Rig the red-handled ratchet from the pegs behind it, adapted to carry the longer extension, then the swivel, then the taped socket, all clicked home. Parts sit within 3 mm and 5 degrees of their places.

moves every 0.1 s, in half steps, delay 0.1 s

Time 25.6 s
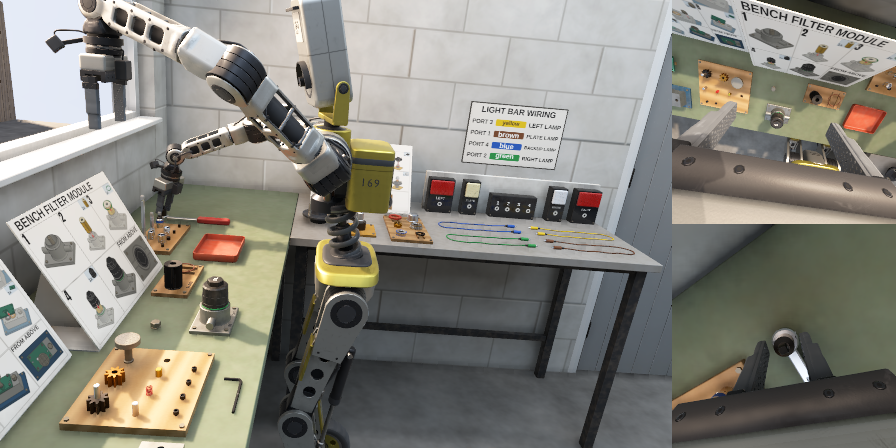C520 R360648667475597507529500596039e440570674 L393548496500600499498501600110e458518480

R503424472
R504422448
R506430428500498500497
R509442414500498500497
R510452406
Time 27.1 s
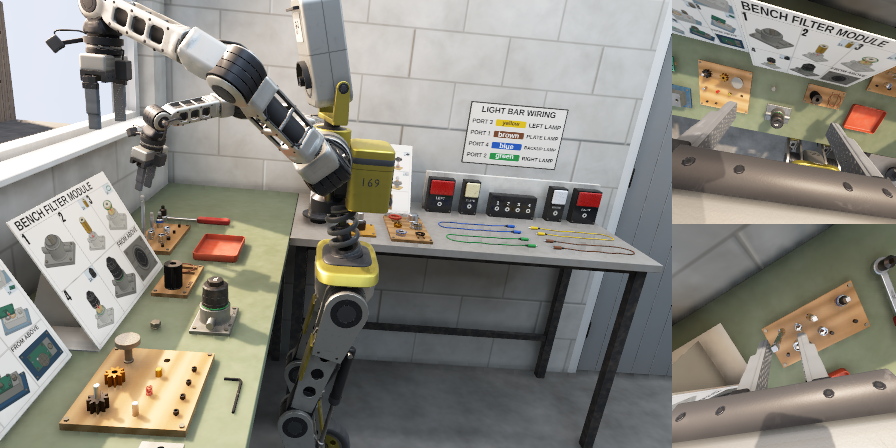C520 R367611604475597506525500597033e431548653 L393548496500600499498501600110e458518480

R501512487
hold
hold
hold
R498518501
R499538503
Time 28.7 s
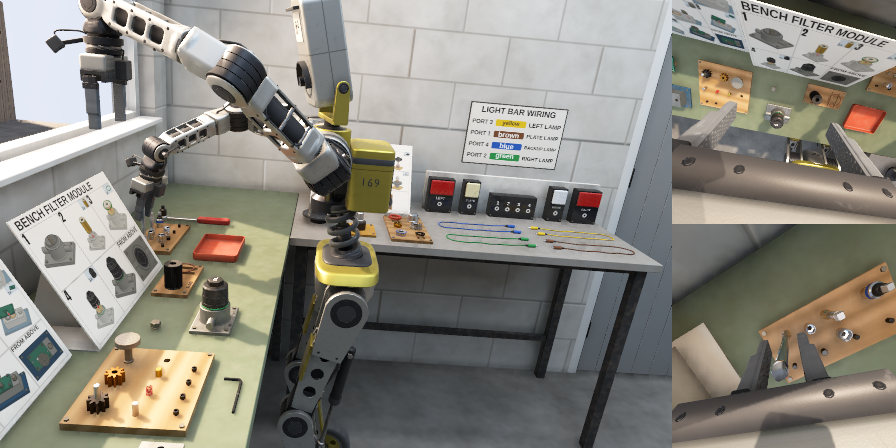C520 R367632602475597506525500597033e428558648 L393548496500600499498501600110e458518479

hold
hold
hold
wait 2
R500480500
R499458503
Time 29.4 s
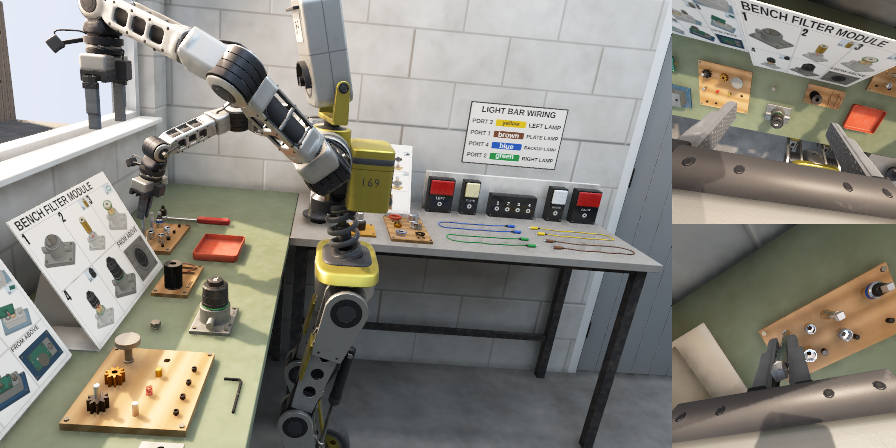C520 R367632602475597506525500597010e428558648 L393548496500600499498501600110e458518480

R498432512
R498418525
R495416550
R492428573
R489446592
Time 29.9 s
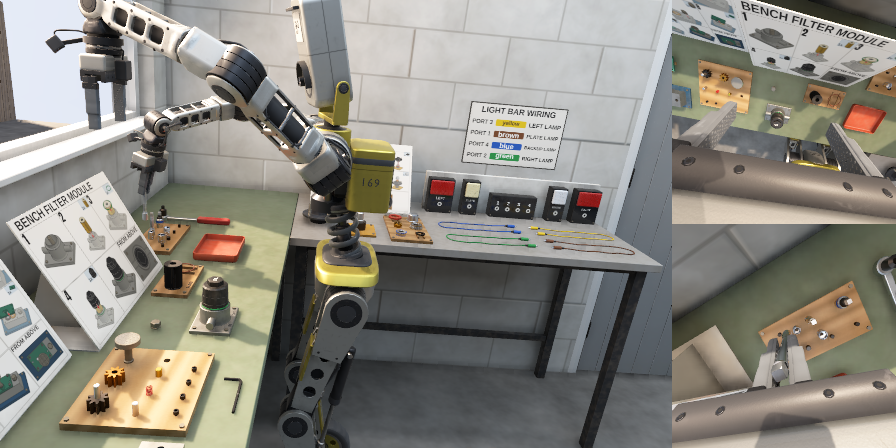C520 R366613610475597506525500597010e431550654 L393548496500600499498501600110e458518480

R489462601
R488478608
R488486610500500500500e529500548
R488492610e526502541
R488494608
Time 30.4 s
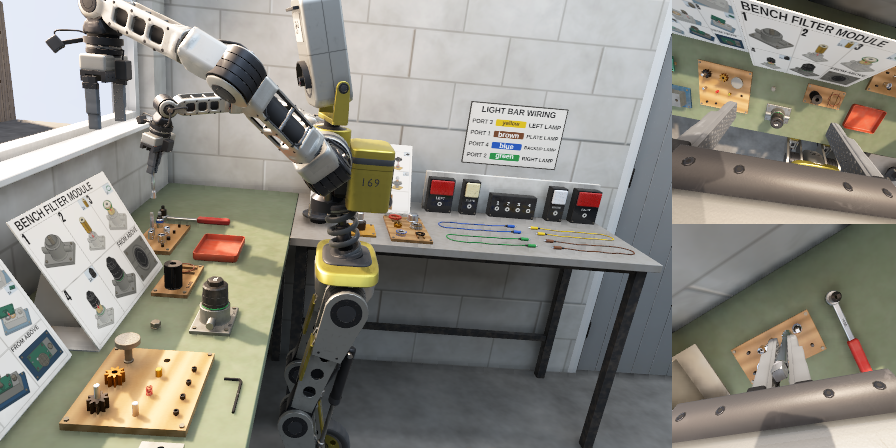C520 R363605640475597506525501597010e440548670 L393548496500600499498501600110e458518480

R488502610
R489512605
R490532589
R494548568
R495548539
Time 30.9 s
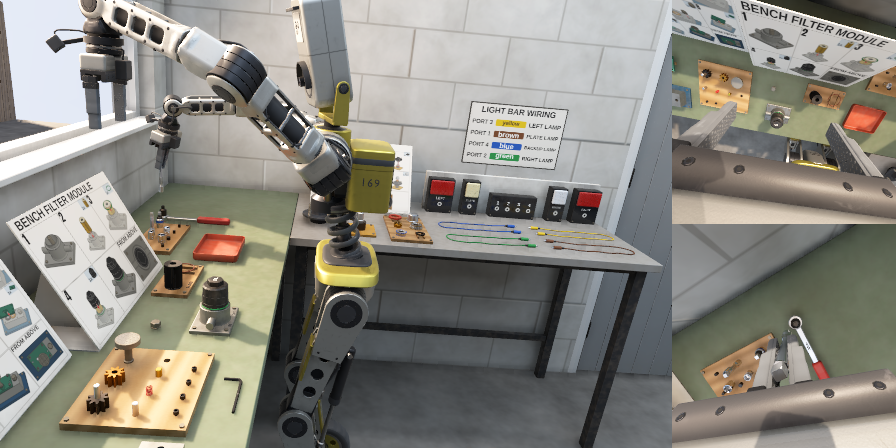C520 R360610664475597506525500597010e444552676 L393548496500600499498501600110e458518480

R497536514
R499520503500500500500
hold
hold
hold
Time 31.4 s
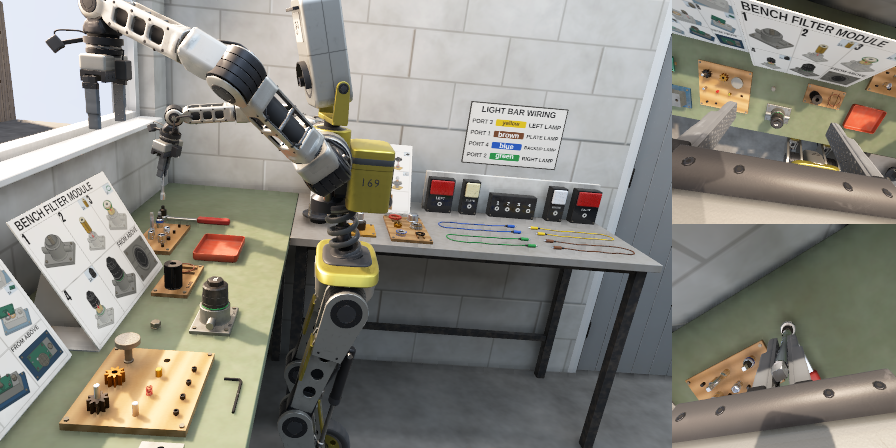C520 R360617668475597506525500597010e444556677 L393548496500600499498501600110e458518480

R501500497
R502504499
R500508500
R500508500
R500508500
R500508500
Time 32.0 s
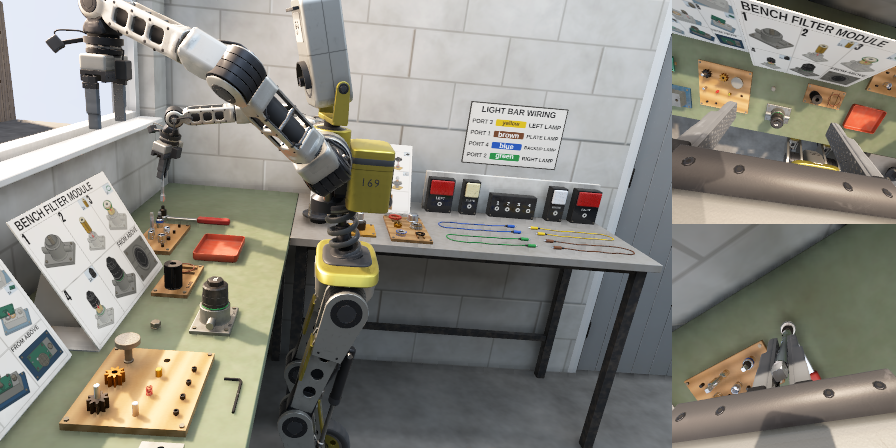C520 R360618667475597506525500597010e444557677 L393548496500600499498501600110e458518480

R500508500
R500508500
R502510499
R502510499
R500510500
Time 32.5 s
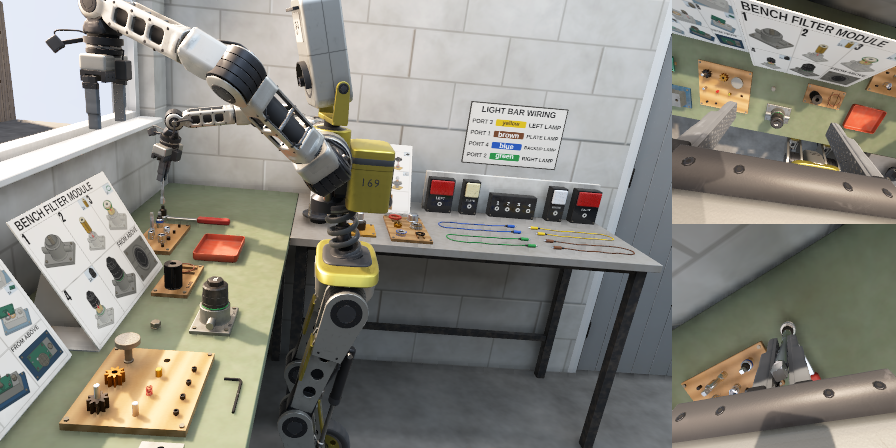C520 R360621667475597506525500597010e444558677 L393548496500600499498501600110e458518480

R500510500
R500512500
R500512500
R500512500
R500510500
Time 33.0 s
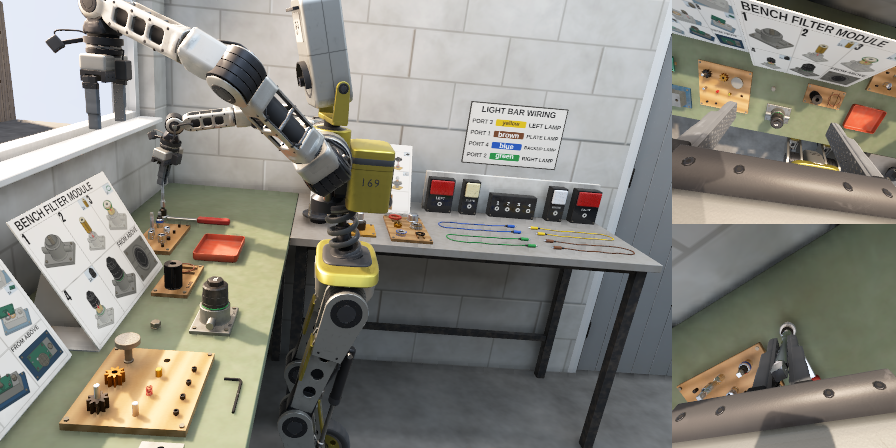C520 R360624667475597506525500597010e444559677 L393548496500600499498501600110e458518480

R500510500
R502512499
R500518500
R500522500
R500526500
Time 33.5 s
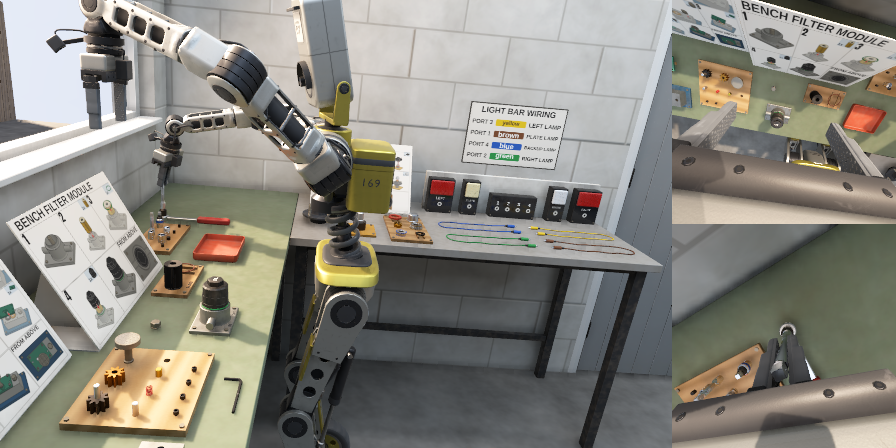C520 R360625667475596506525500597010e443560677 L393548496500600499498501600110e458518480

R500530500
R500534500
R496504502
R500502500499500498500
hold
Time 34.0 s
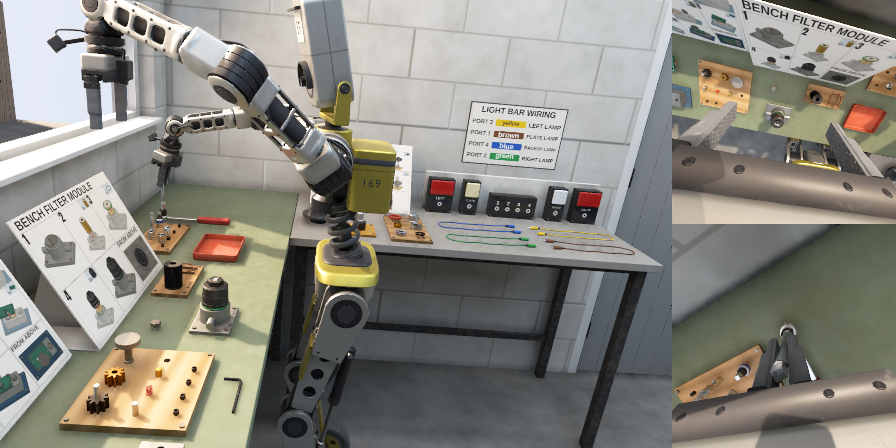C520 R359625667475597506525500597011e443560677 L393548496500600499498501600110e458518480

hold
hold
hold
R504496500
R506488499499500503500
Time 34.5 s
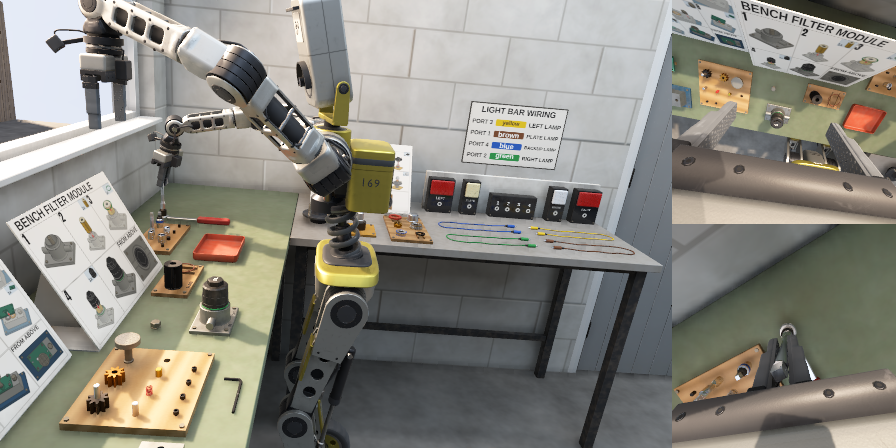C520 R360625667474596507525500597010e443560677 L393548496500600499498501600110e458518480

hold
hold
hold
hold
R498500501499500498500
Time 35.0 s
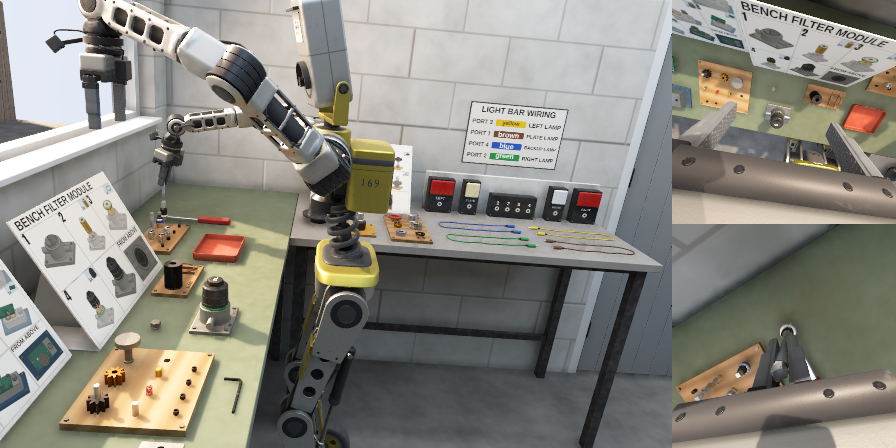C520 R360624667473596506525501597010e445559679 L393548496500600499498501600110e458518480

R496504500
R496504500501500497500
R497500499502500499517
hold
hold
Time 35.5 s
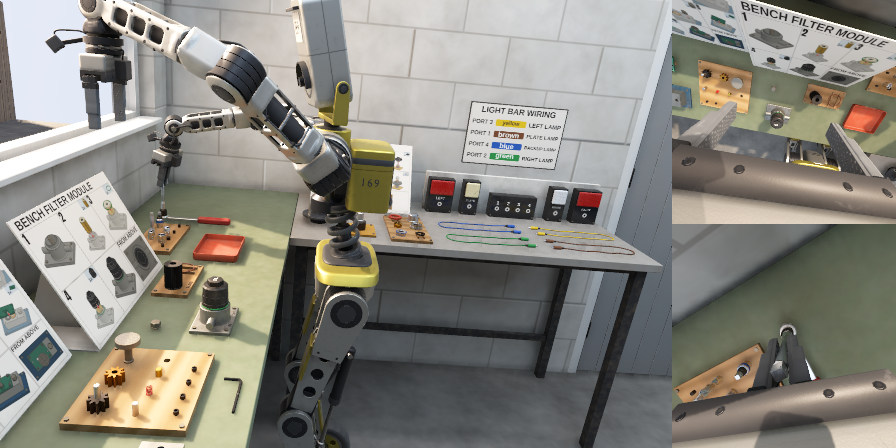C520 R360625667475597507525500597010e443560677 L393548496500600499498501600110e458518480

hold
hold
hold
R503498501
R511490500
R522480495
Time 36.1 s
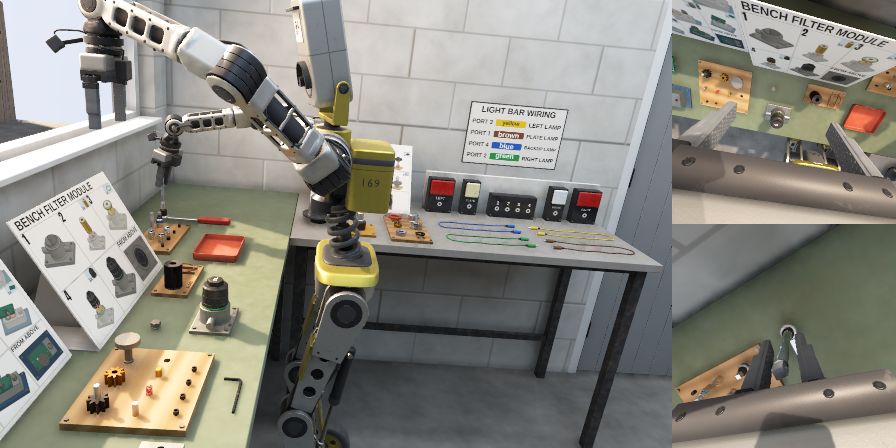C520 R360624667475597507525500597027e444559678 L393548496500600499498501600110e458518480

R536470482
R543472468499500498505
R531500450
R514534431500500500504
R502556423
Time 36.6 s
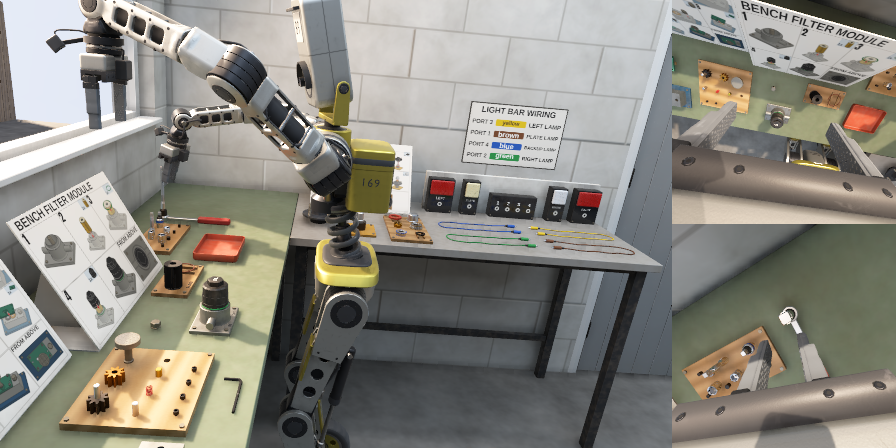C520 R368619661475597506525500597032e448556682 L393548496500600499498501600110e458518480

R494560426
R494556435
R493546444500500500504
R495534459e477508473
R497522473
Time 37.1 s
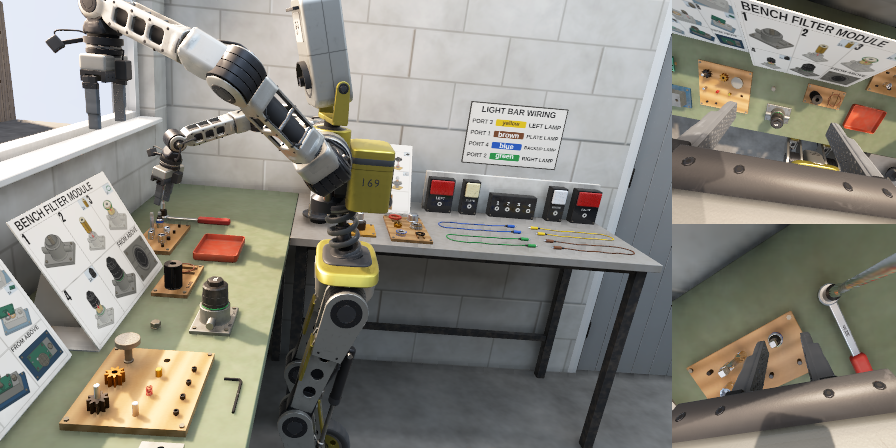C520 R367634642475597507525500597040e441561674 L393548496500600499498501600110e458518480

R499510487
hold
hold
R501518502
R501538502
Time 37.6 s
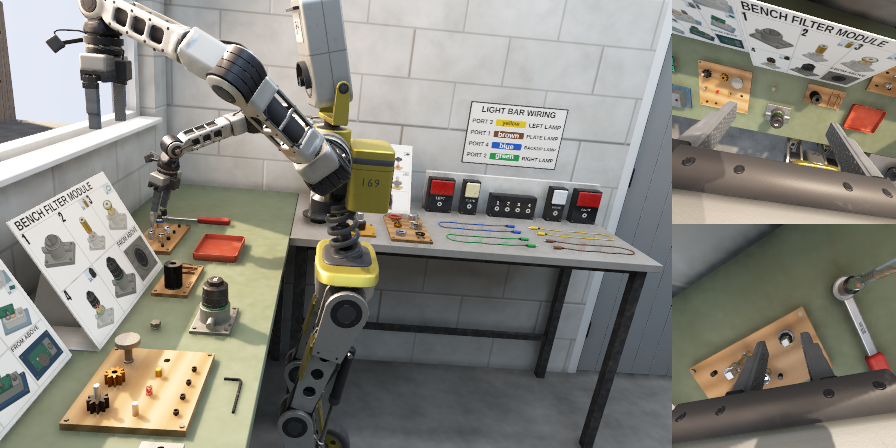C520 R367637639475597507525500597040e439562671 L393548496500600499498501600110e458518480

R501552502
R498552501
R500540500
R500522500
R500508500
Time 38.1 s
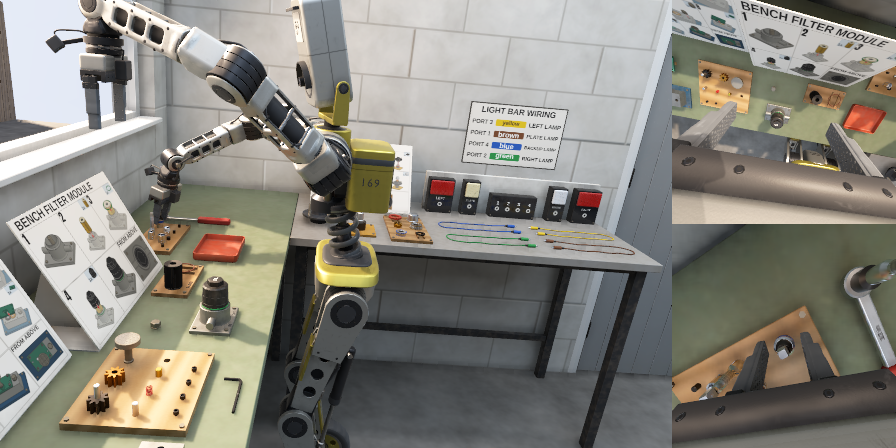C520 R367649639475597507525500597040e437567670 L393548496500600499498501600110e458518480

R500504500
hold
R500500500500500500460
hold
hold
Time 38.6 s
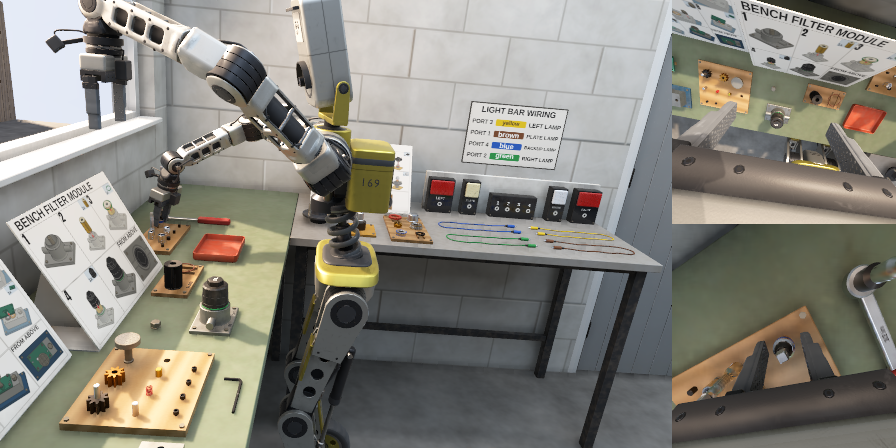C520 R367650639475597506525500597032e437568670 L393548496500600499498501600110e458518480

hold
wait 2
R500484500
R500464500
R499442503
R499424503
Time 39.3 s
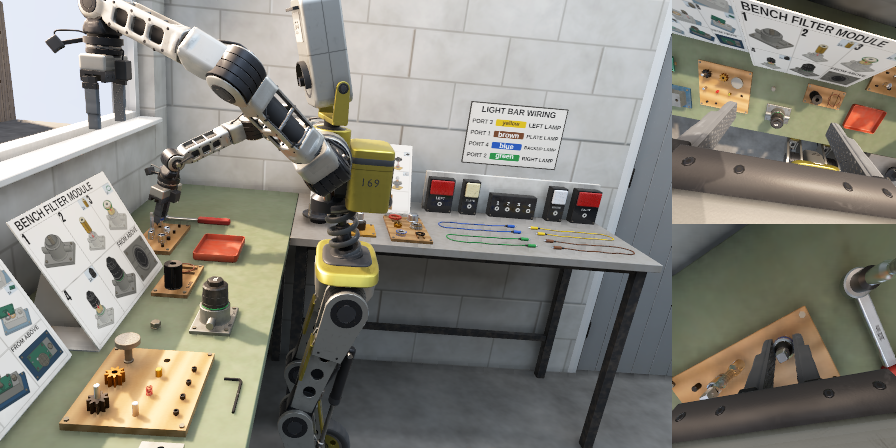C520 R367646639475597507525500597022e438566670 L393548496500600499498501600110e458518480

R498412505
R497406512
R495404519499500498500e512454508
R493406529
R490412542
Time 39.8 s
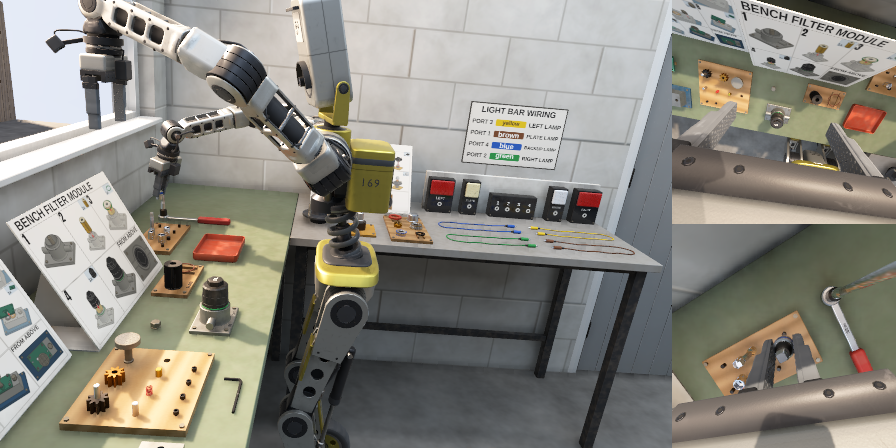C520 R366621643475597506525500597022e442554674 L393548496500600499498501600110e458518480

R487420551
R484430564
R482440571
R482452571
R486464563
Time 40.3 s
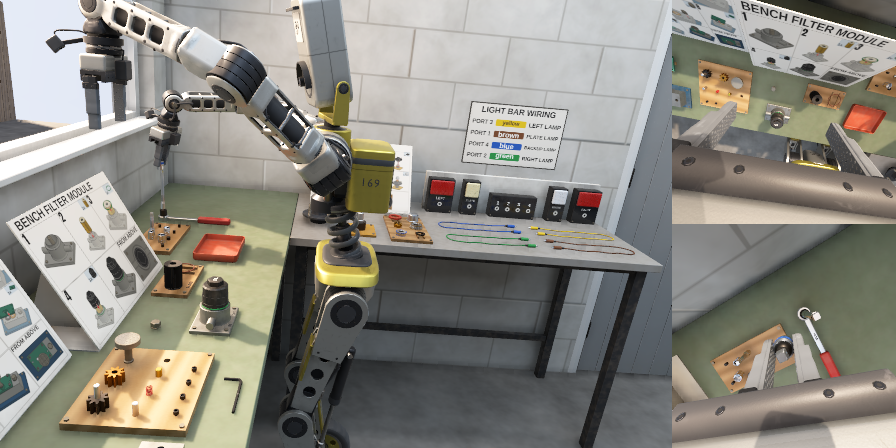C520 R362603657475597506525500597022e444550676 L393548496500600499498501600110e458518480

R489484546
R493500529
hold
R498502505
hold
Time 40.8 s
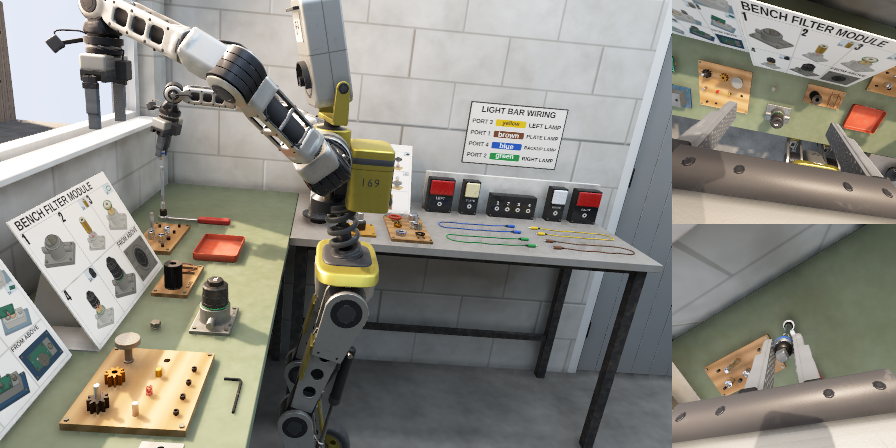C520 R360599667475597506525500597022e444550676 L393548496500600499498501600110e458518480

R500500500
hold
R499502498
R500506500
R500510500
R500510500
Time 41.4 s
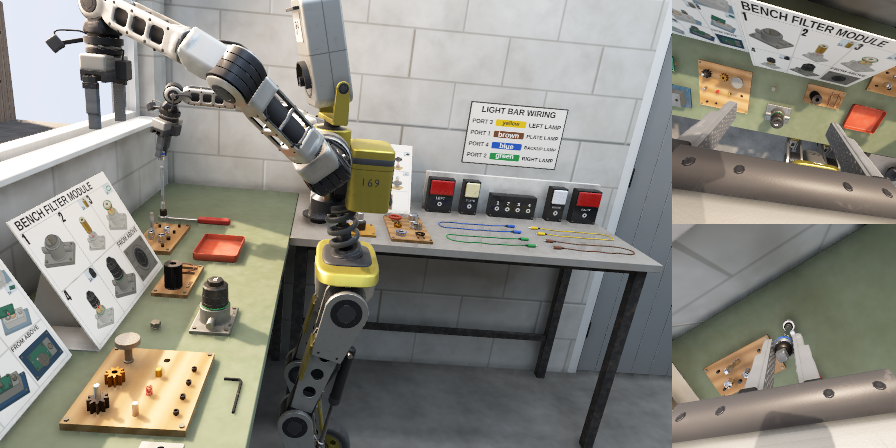C520 R360599667475597506525500597022e444550676 L393548496500600499498501600110e458518480

R500508500
R502508499
R502508499501500502500
R500510500
R500510500
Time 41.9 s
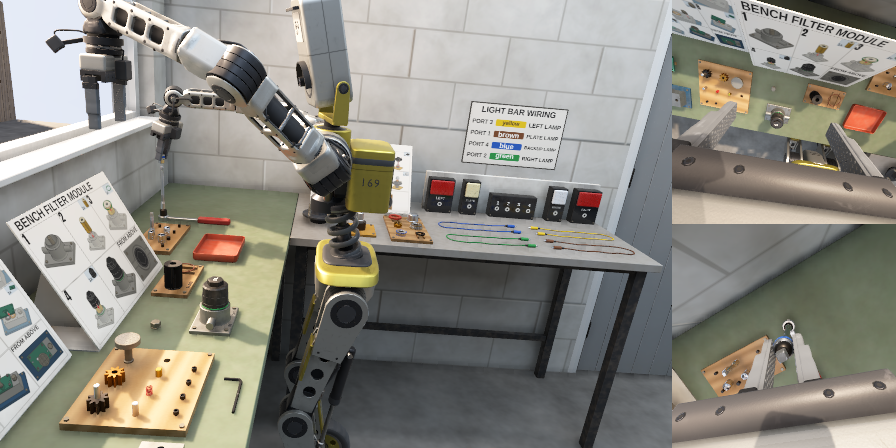C520 R360602667475597507525500597022e445551677 L393548496500600499498501600110e458518480

R500510500
R500510500
R500512500
R500512500
R500512500
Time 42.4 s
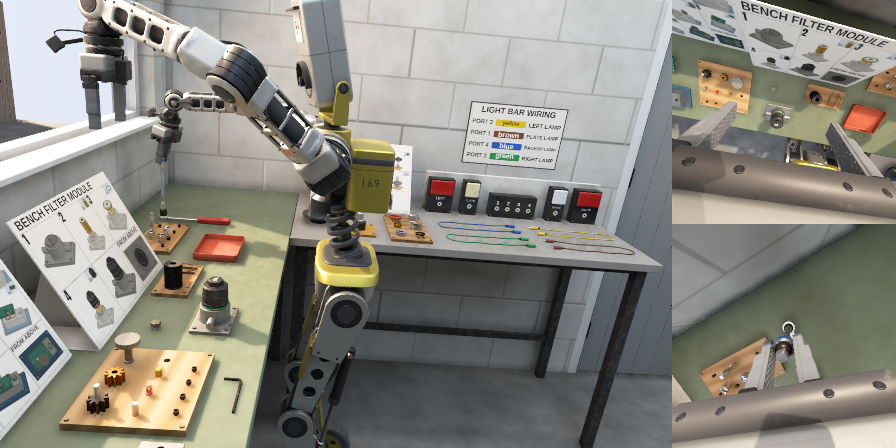C520 R360605667474596507525500597022e445552677 L393548496500600499498501600110e458518480

R500514500
R500518500
R500520500
R501524502
R501528502
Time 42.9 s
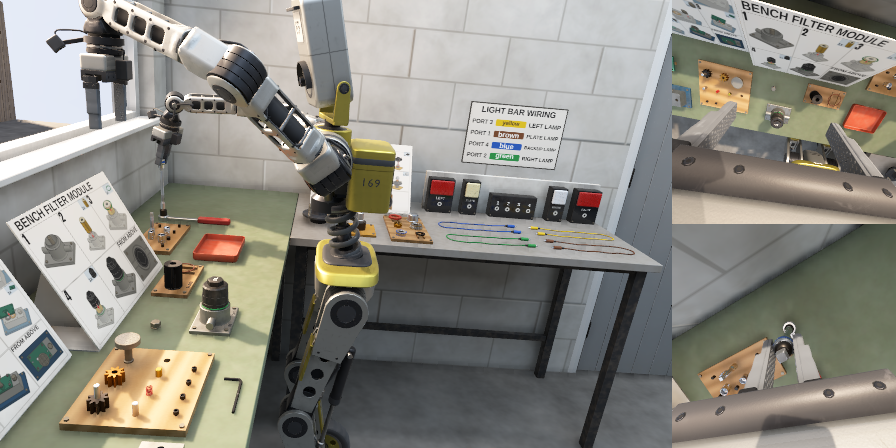C520 R360606667473596507525500597022e445553677 L393548496500600499498501600110e458518480

R501530502
R501528502
R501534502
R499538503
R497504503499500498500
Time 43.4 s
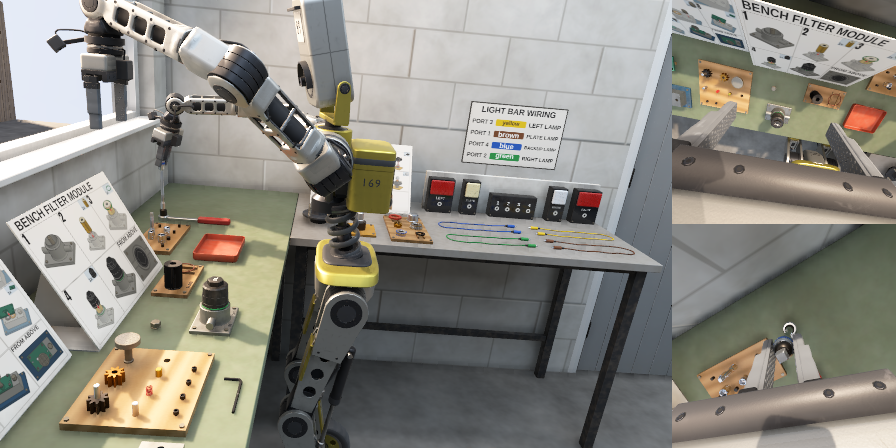C520 R360607667473596507525500597022e445554678 L393548496500600499498501600110e458518480

hold
hold
hold
hold
hold
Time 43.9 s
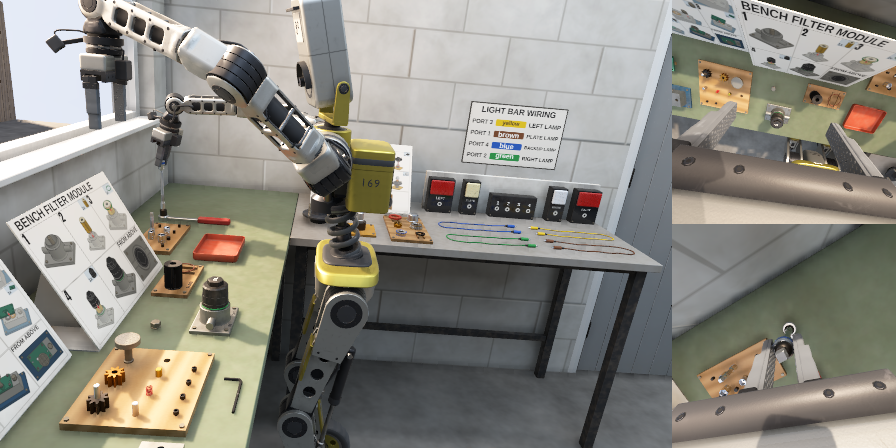C520 R359607667473596506525500597022e445554677 L393548496500600499498501600110e458518480

R504496500
R509488501
hold
hold
hold
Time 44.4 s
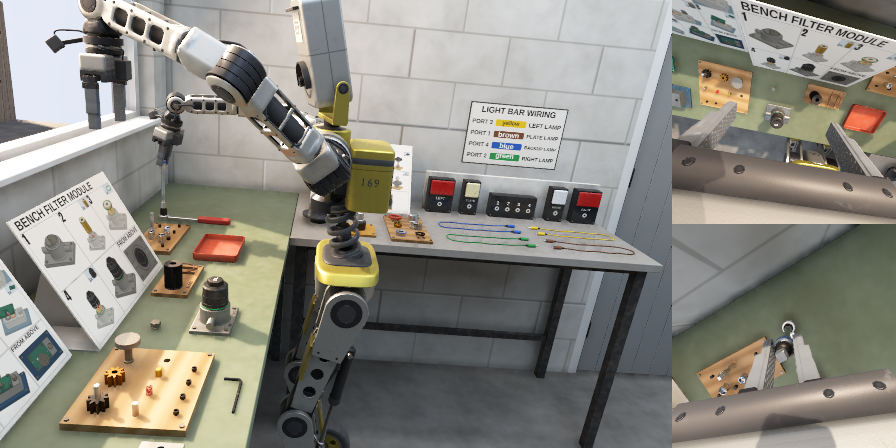C520 R361606668474596506525500597022e446553678 L393548496500600499498501600110e458518480

R499494498
hold
R499500498
R498504501499498498500
hold
R500500500500500500517
hold
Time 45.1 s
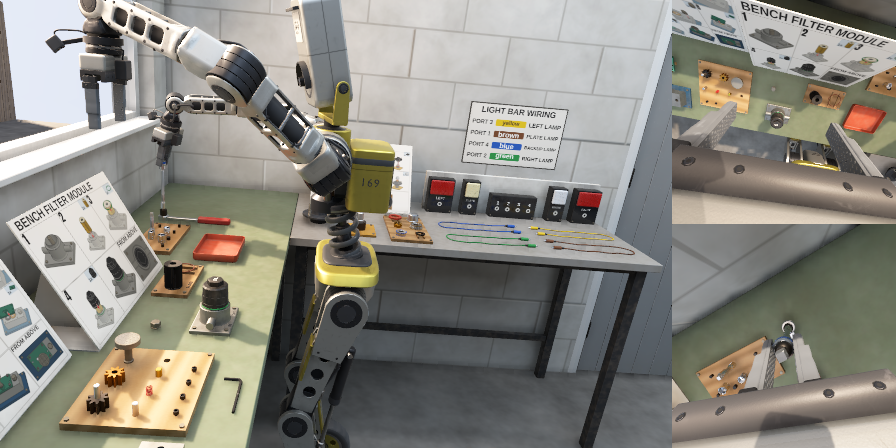C520 R360607668475597506524500597022e445554678 L393548496500600499498501600110e458518480

hold
hold
R503500501
R512488497
R525476492
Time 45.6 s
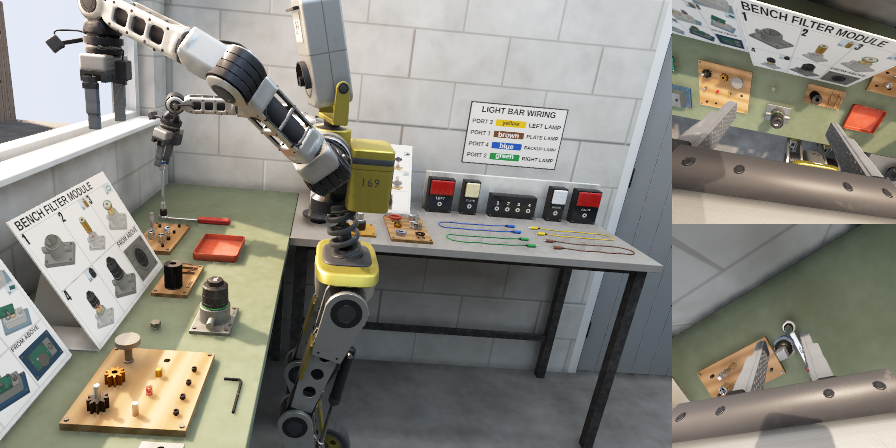C520 R361606667474596506524500597039e446553679 L393548496500600499498501600110e458518480

R538470482500496500500
R548476471500492500500
R541506450500484500500
R530542433499478498500
R520566426499474498500
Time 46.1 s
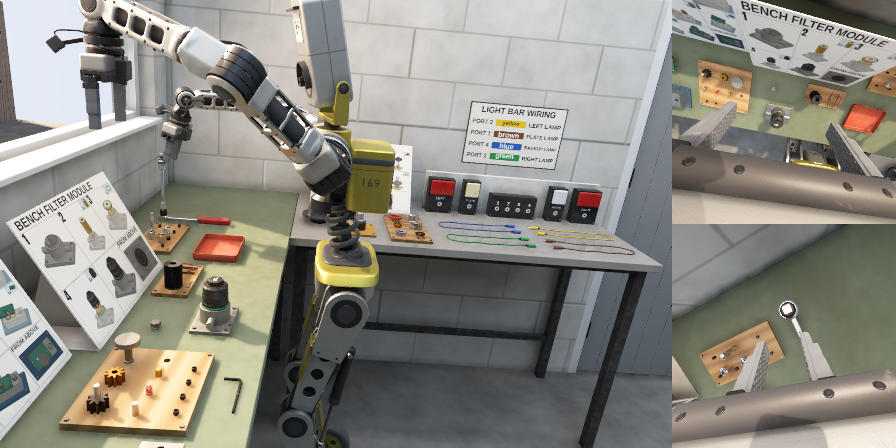C520 R370602661473596505518500598039e452551684 L393548496500600499498501600110e458518480

R514572426499474498497
R514572426500474500500e481516486
R514572426500474500500
R514572426500474500500
R513570429500474500500
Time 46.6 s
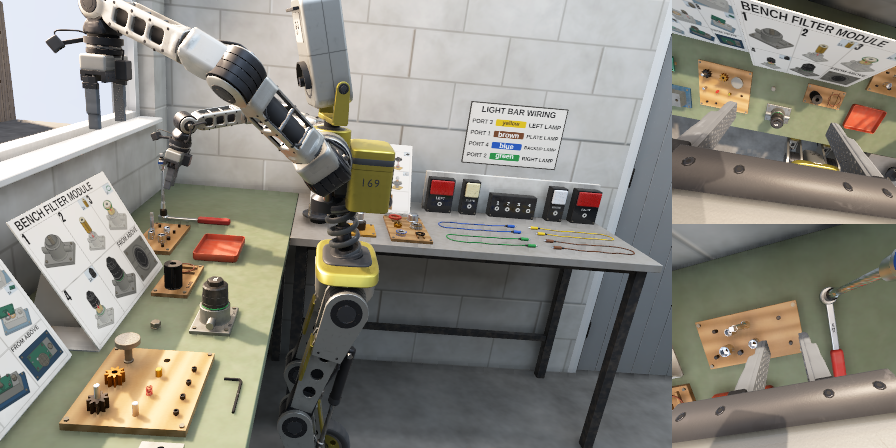C520 R375623639474597498492500600036e446558680 L393548496500600499498501600110e458518480

R514564435498476501500
R512556442498478501500
R508542457500484500500
R505526472500490500500
R503512486
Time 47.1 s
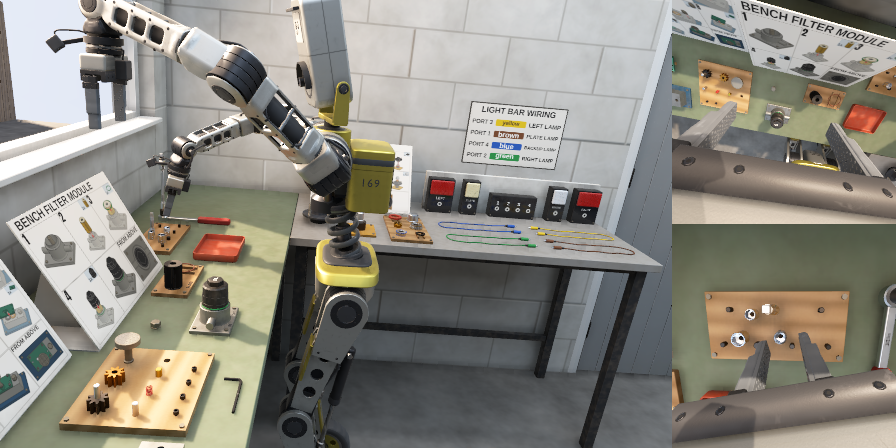C520 R378637624475596493473500596036e441563675 L393548496500600499498501600110e458518480

hold
hold
R498518501
R498538501
R499550503
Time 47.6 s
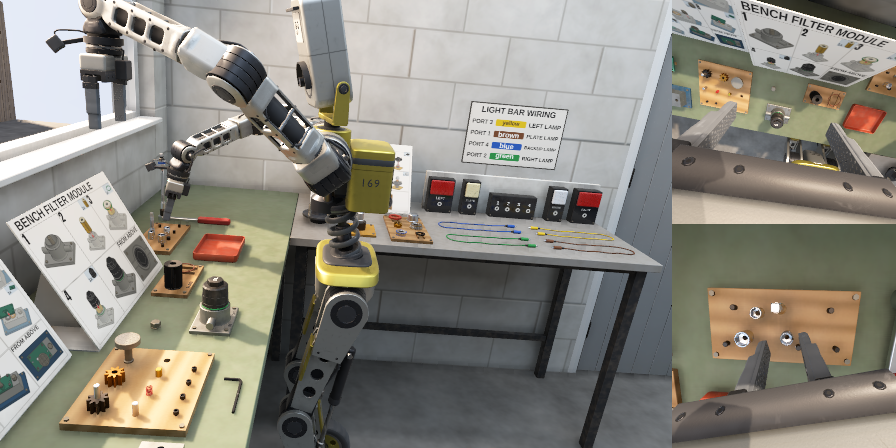C520 R378639623475596492472500596036e441564675 L393548496500600499498501600110e458518480

R499550503
R500538500
R500522500
hold
R500502500
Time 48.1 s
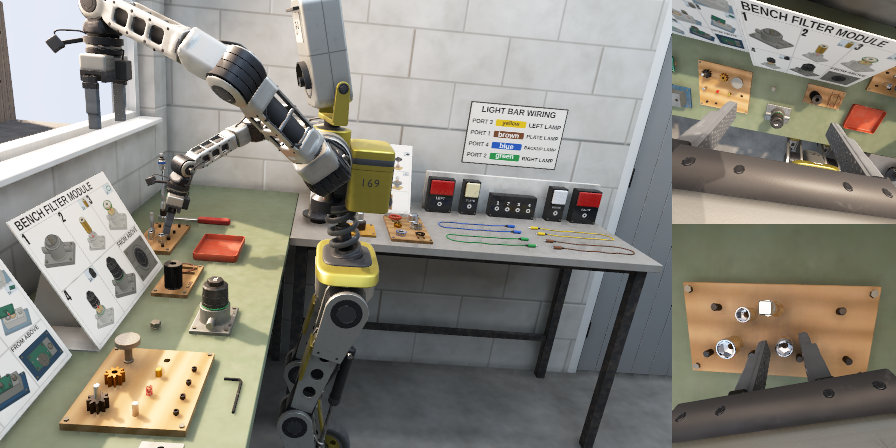C520 R378650623475596492472500596036e440569673 L393548496500600499498501600110e458518480

R500500500500500500464
Re496492495
hold
hold
hold
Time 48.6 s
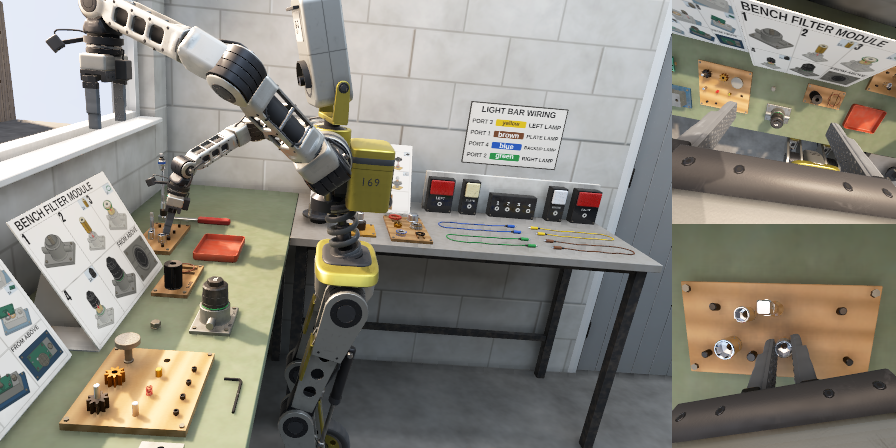C520 R377650623475596492472500596018e439568672 L393548496500600499498501600110e458518479

hold
R500482500
R500460500
R498434505
R495418513
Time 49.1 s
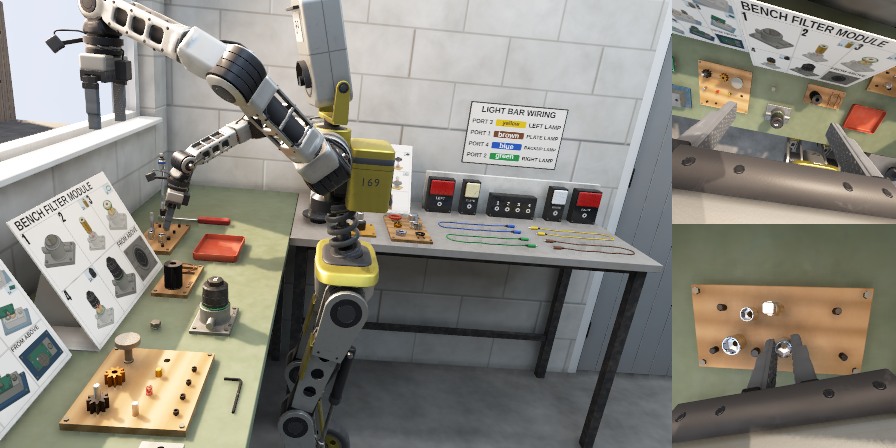C520 R378645623475596492472500596018e440566673 L393548496500600499498501600110e458518479

R491408524500504500500
R486406534500508500500
R480408545500514500500
R478412555500520500500
R475418563500522500500
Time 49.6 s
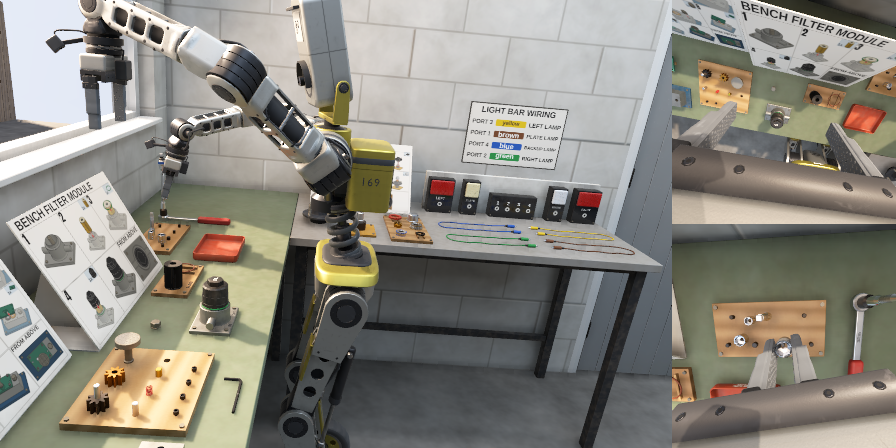C520 R374620632474596494480500598018e445557678 L393548496500600499498501600110e458518479

R473422568500522500500
R472426571500522500500
R471430574500520500500e506472498
R470432576500520500500
R470434576502518499500
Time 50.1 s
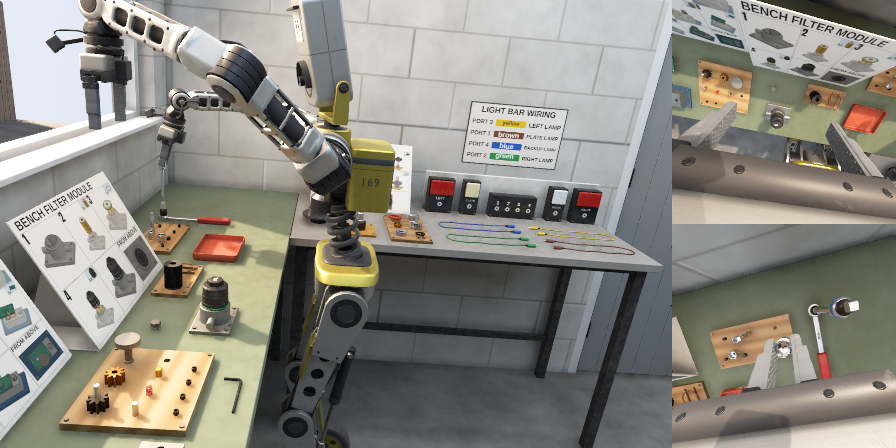C520 R366600651473596499500501600018e448551680 L393548496500600499498501600110e458518479

R472442571503518501500
R475454563501518502500
R482476545501516502500
R491496524500512500500
R495504509
